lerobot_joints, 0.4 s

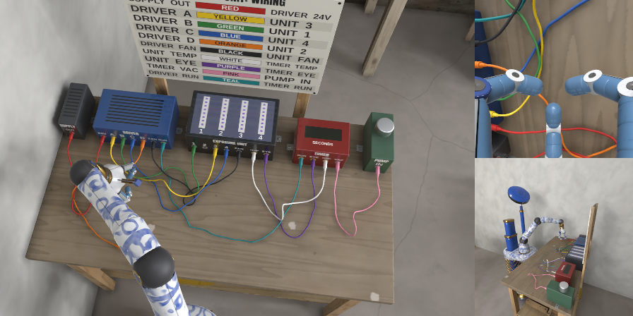R joints -21 32 27 74 -35 75 -94, 543 276 89, 30 -19 -94, -78 52 -35, 27, tips 0 -21 133, 19 11 133, -19 10 133. Torso joints 368. Base. Camera 37 -126 1478, 41 5 -91, 12 -99 0
{"j1.pos": -21.0, "j2.pos": 31.6, "j3.pos": 27.3, "j4.pos": 73.8, "j5.pos": -35.2, "j6.pos": 75.2, "j7.pos": -93.8, "grip.pos": 19, "thumb_x.pos": 0.0, "thumb_y.pos": -21.4, "thumb_z.pos": 132.7, "index_x.pos": 18.5, "index_y.pos": 10.9, "index_z.pos": 132.9, "middle_x.pos": -19.0, "middle_y.pos": 10.5, "middle_z.pos": 132.6, "t1.pos": 367.5, "forward.pos": 0.0, "left.pos": 0.0, "turn_left.pos": 0.0}

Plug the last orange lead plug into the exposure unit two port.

{"j1.pos": -27.5, "j2.pos": 29.6, "j3.pos": 23.9, "j4.pos": 75.3, "j5.pos": -26.7, "j6.pos": 84.8, "j7.pos": -62.9, "grip.pos": 19, "thumb_x.pos": 0.0, "thumb_y.pos": -21.4, "thumb_z.pos": 132.7, "index_x.pos": 18.9, "index_y.pos": 10.4, "index_z.pos": 132.8, "middle_x.pos": -19.1, "middle_y.pos": 10.5, "middle_z.pos": 132.5, "t1.pos": 367.5, "forward.pos": 0.0, "left.pos": 0.0, "turn_left.pos": 0.0}
